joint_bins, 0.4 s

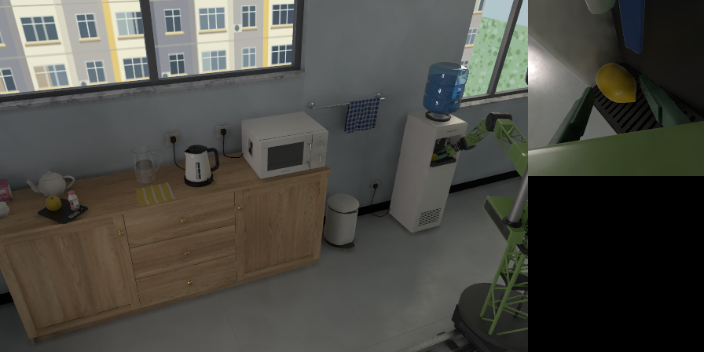R joints 1 78 60 -109 -60 50, 1119 179 68, 14 82 -56, 99 -17 0, 75. Torso joints 685. Base. Camera -1830 1349 1568, 86 5 -51, 6 -100 1

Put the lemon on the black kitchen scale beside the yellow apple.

124 133 123 130 131 130 184 128 128 128 128
